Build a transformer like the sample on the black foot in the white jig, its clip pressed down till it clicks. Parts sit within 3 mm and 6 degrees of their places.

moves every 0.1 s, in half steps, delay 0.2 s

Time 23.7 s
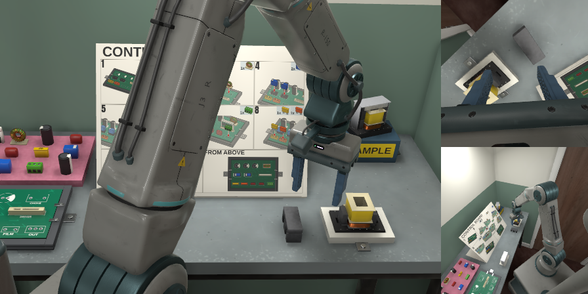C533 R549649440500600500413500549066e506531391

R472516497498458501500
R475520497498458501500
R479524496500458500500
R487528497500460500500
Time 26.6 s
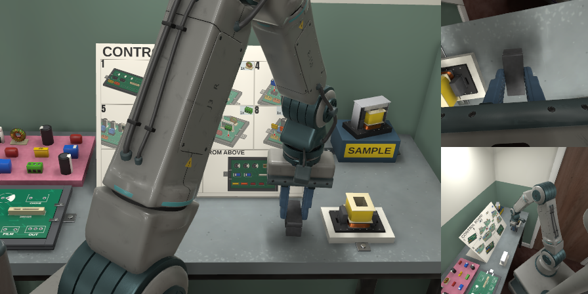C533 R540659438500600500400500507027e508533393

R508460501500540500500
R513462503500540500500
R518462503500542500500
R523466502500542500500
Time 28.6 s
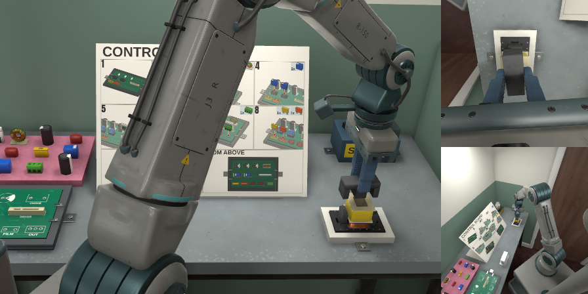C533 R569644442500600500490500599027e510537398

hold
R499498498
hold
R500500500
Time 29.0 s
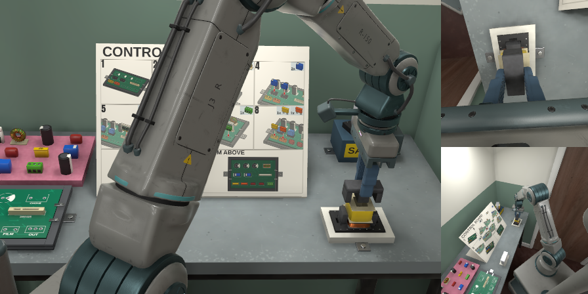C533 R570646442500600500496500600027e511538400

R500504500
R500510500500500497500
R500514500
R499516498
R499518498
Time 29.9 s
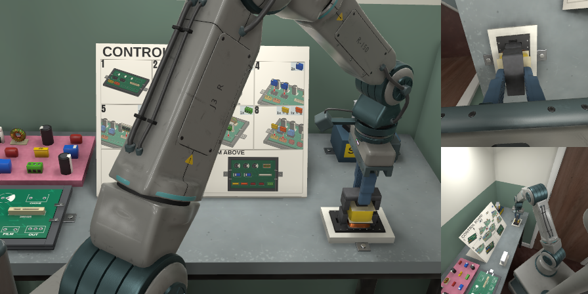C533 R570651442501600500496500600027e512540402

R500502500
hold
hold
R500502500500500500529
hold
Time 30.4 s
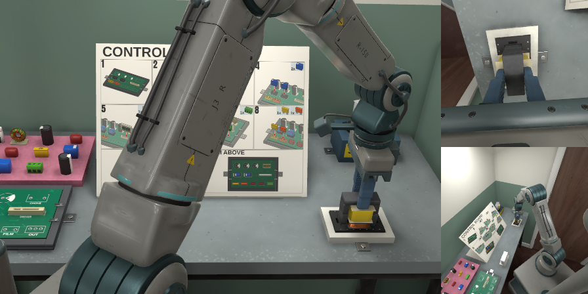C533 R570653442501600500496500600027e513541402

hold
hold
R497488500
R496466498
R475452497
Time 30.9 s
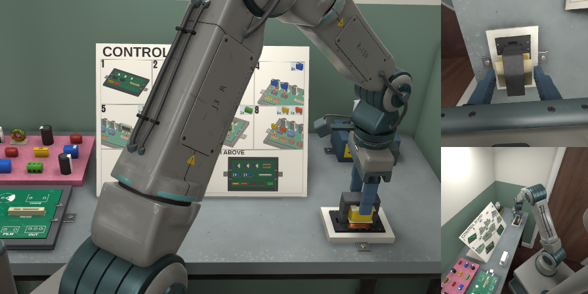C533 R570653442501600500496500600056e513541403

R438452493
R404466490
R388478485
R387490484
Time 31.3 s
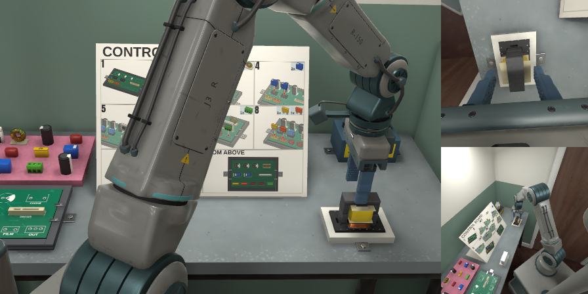C533 R565646442501600500496500600056e508536398

R385498485
R386500487500498503500
R385500488
R385498485
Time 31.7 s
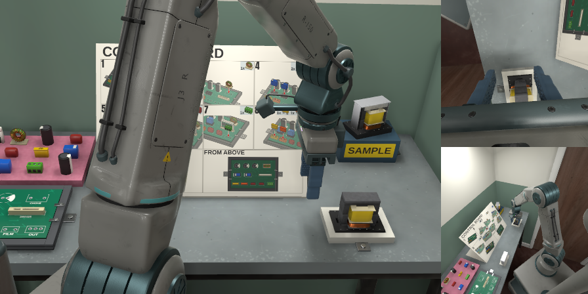C533 R543643439502600500496500600056e495528389

R383500486
R383500486
R386500487
R385498485
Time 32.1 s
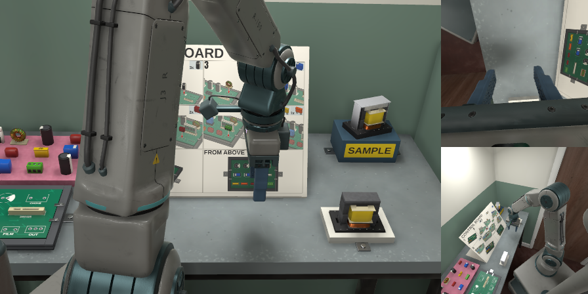C533 R520643436501600500495500600056e487524381

R385500485
R383500486500498503500
R383500486
R385502485
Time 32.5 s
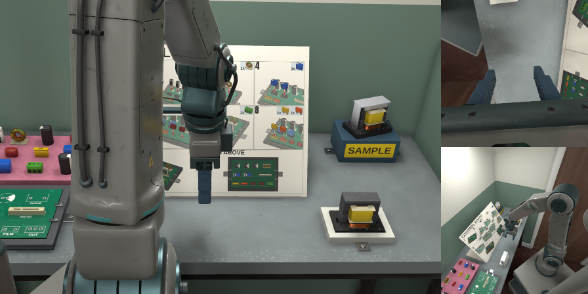C533 R497643433501600500495500600056e482522373

R386506487
R402512487
R428518491
R459516494
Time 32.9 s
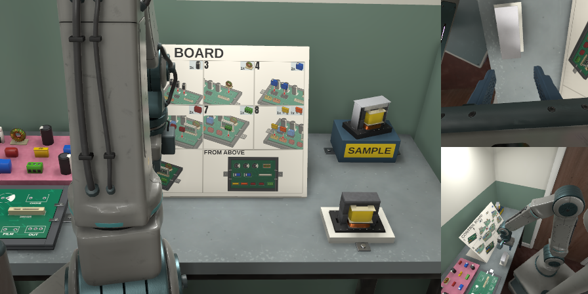C533 R474643430501600500494500600056e478521370

R483508498
R496502498
R500500500
hold
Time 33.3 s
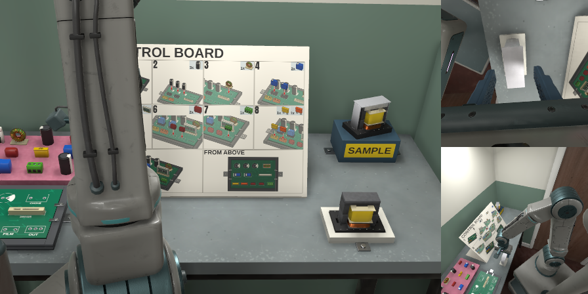C533 R464646429501600500494500600056e475522372

R501502502
R504510499
R506518498
R504524499
R503526500
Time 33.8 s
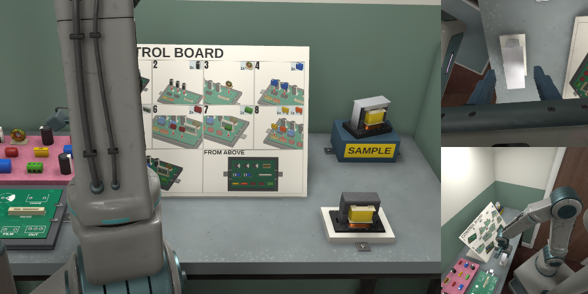C533 R464647429500600500494500600056e475522373

R502526499
R502524499
R500514500
hold
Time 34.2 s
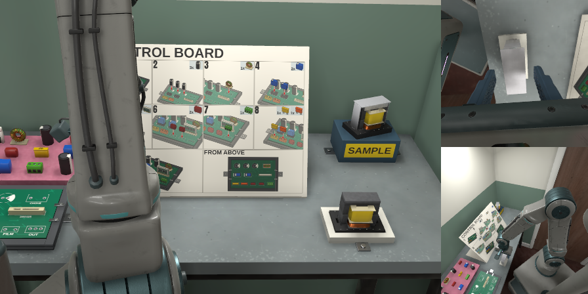C533 R465652429500600500494500600056e474523377

hold
hold
R500500500500500500460
R500500500500500500460
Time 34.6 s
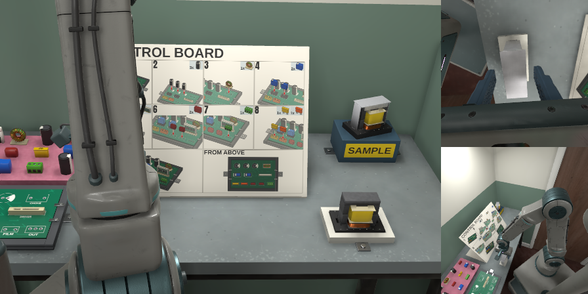C533 R465654429500600500494500600056e474524379

R500500500500500500460
hold
R500492500
R500476500
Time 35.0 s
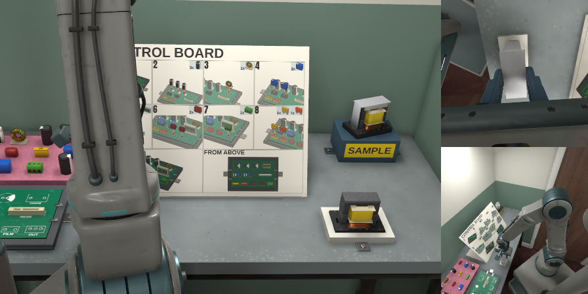C533 R465654429500600500494500600032e474524379

R503450500
R511422501
R532408502
R559410506
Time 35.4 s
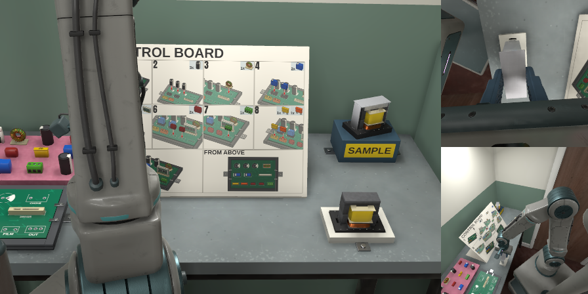C533 R465649429500600500494500600032e475523374

R583430510
R602454515
R612478515
R618492515
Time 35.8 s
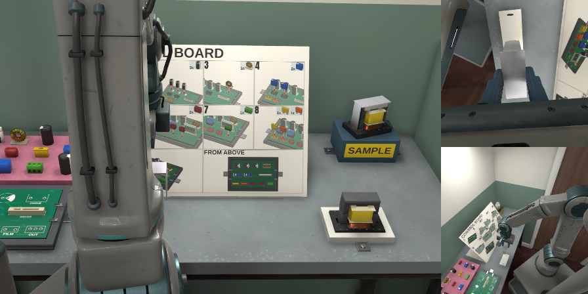C533 R477631430500600500494500600032e480520361

R619498514
R621500516
R621500516502502499500
R618502515
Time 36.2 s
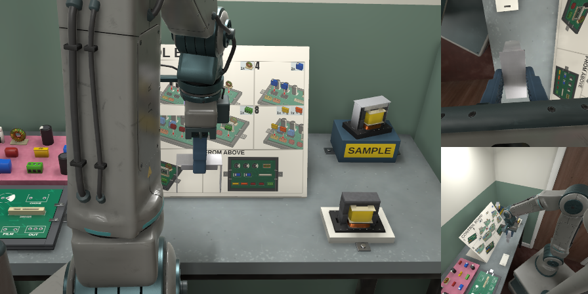C533 R500629433499600500494500600032e482520363

R617502514
R618500515e516514561
R618500515e522518565
R618500515500500497500
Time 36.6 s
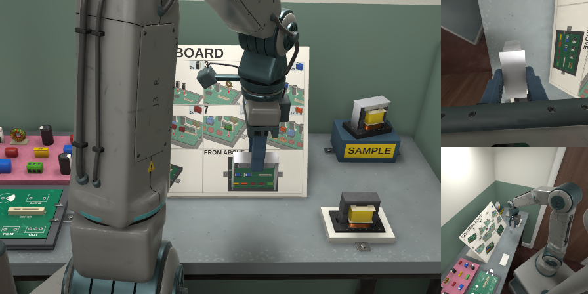C533 R521629436499600500495500600032e486522372

R619500514
R619500514
R615504515
R614508513499502498500
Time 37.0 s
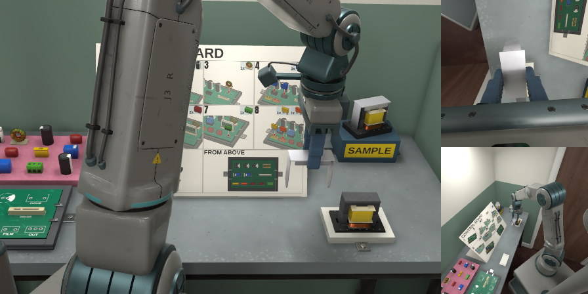C533 R548629439500600500495500600032e492526385

R597516512
R566526508
R532526505
R511514501
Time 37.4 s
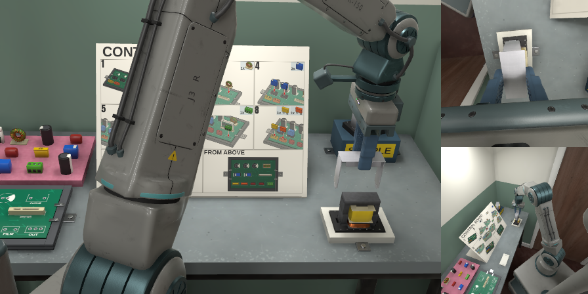C533 R568632442500600499496501600032e503533396

hold
hold
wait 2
R500508500
R498520501
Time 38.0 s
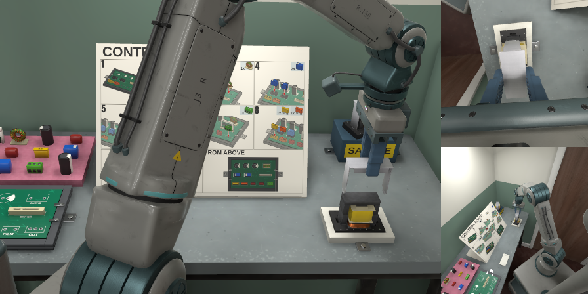C533 R571634442500600500496500600032e506536399

R498534501
R500542500
R500548500
R500550500502500499500
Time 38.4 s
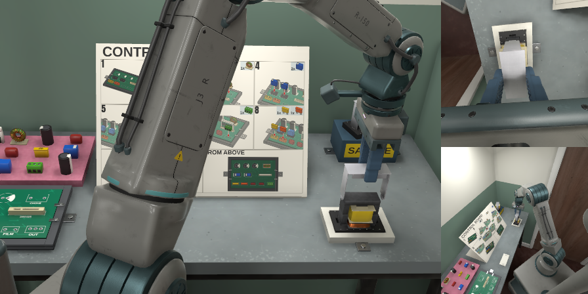C533 R571639442500600500496500600032e507537400

R500544500
R499536498
R500520500
R500508500
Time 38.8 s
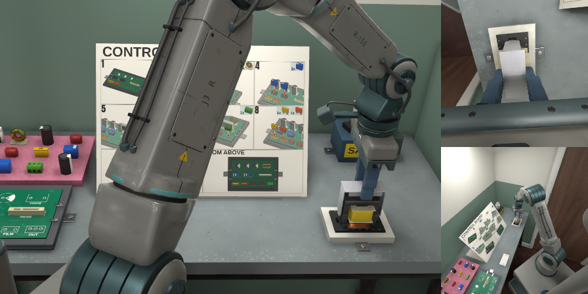C533 R571648442501600500496500600032e509540403

hold
hold
R500504500
R500510500
R500514500
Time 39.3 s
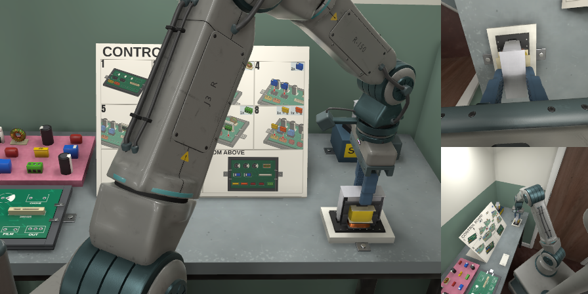C533 R571650442501600501496500600032e510540404

R500514500
R502512499
R502516499
R500520500
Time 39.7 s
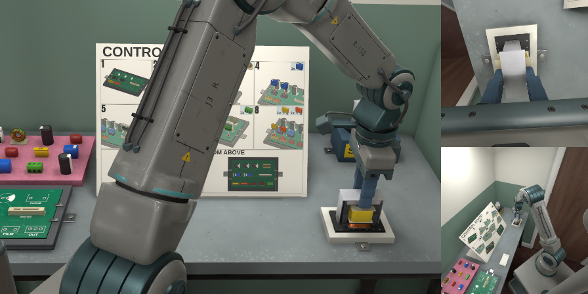C533 R571652442501600501496499600032e510541405

R500524500
R500526500
hold
hold
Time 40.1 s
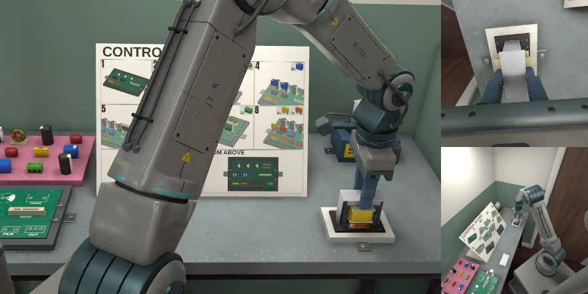C533 R571652442501600501496499600032e511542405

R499520498
R499514498
R499510498
R499506498
R499502498
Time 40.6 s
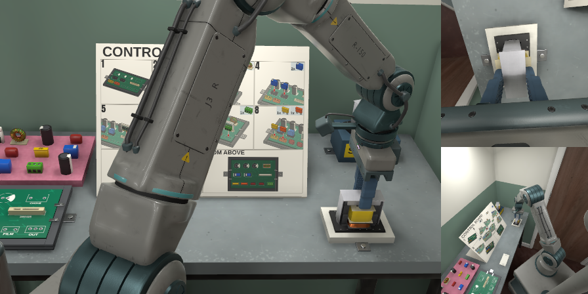C533 R571652442501600501496499600032e511541405

R499498498
R499496498
hold
hold
R499496498498500501528
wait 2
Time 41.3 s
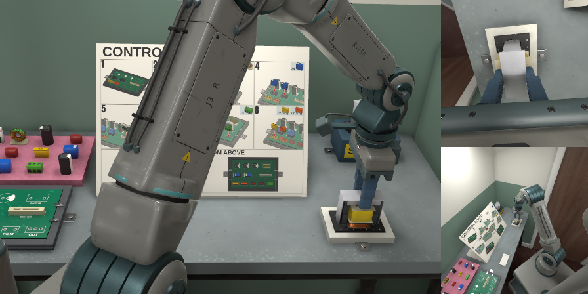C533 R571652442501600501496499600032e510541405

hold
R500488500
R500464500
R495432497
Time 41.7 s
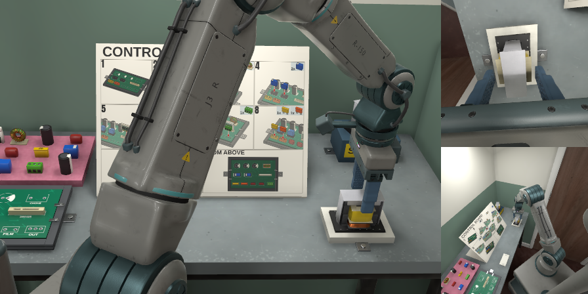C533 R571652442501600500496500600060e510541405

R488406489
R477392478
R465394464
R457414460
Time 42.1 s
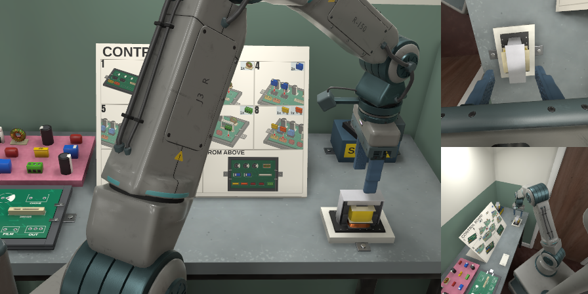C533 R569637441501600500496500600060e506536400

R463440463
R474466475
R487486487
hold
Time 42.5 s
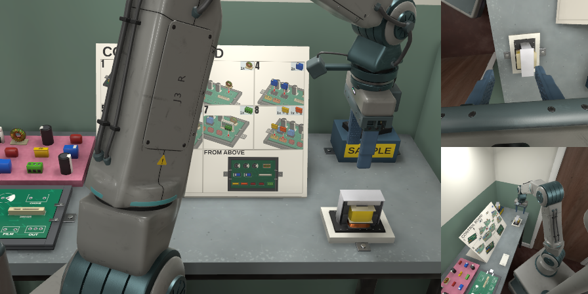C533 R562622434501600501496499600060e498528386

hold
hold
hold
hold
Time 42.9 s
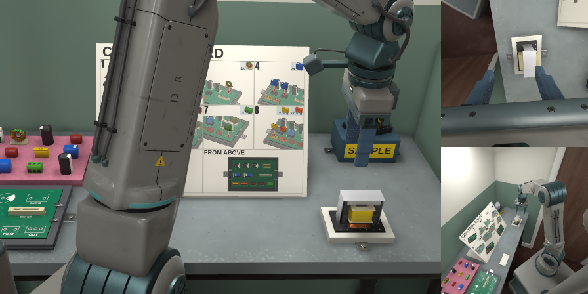C533 R561621433501600500496500600060e497527384

hold
hold
hold
hold
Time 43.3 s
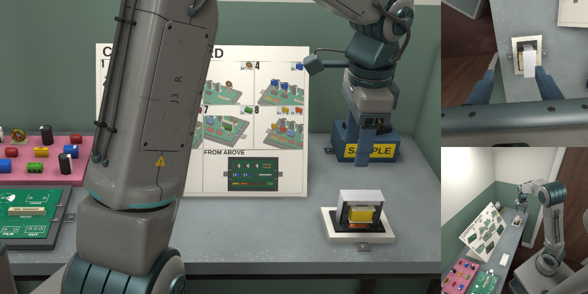C533 R561621433501600500496500600060e497527384

hold
hold
hold
hold
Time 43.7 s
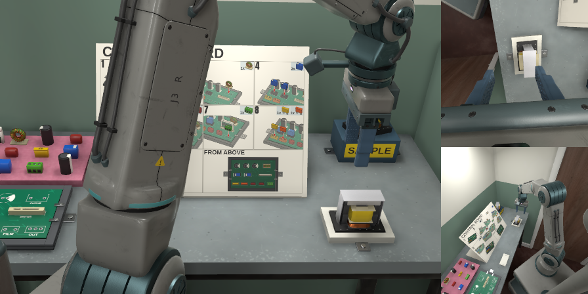C533 R561621433501600500496500600060e497527384

done
